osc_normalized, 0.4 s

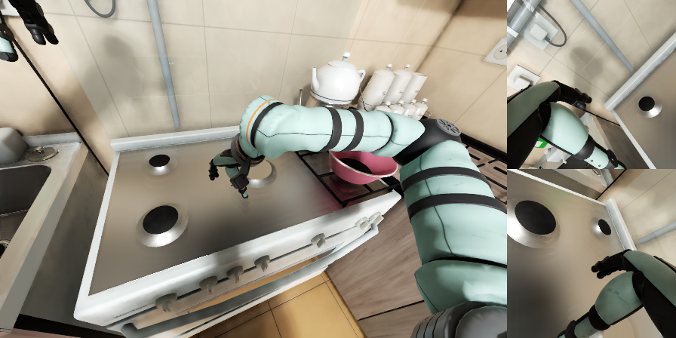R 495 -111 90, -5 -9 -99, 85 52 -9, 81, tips 12 -10 103, 18 89 104, 3 90 105. L 561 115 346, 0 1 -100, -100 0 0, 81, tips 13 10 103, 18 -89 104, 3 -90 105. Camera 226 -35 402, 66 -33 -68, -37 -92 10

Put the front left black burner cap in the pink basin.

[0.004, 0.563, -0.123, 0.069, -0.043, -0.114, -1.00, 0.000, 0.000, 0.000, 0.000, 0.000, 0.000, 0.000, 0.000, 0.000, -0.001, 0.005, 0.000, 0.000, 0.000, 0.000, -1.00, 0.000, 0.000, 0.000, 0.000, 0.000, 0.000, 0.000, 0.000, 0.000]
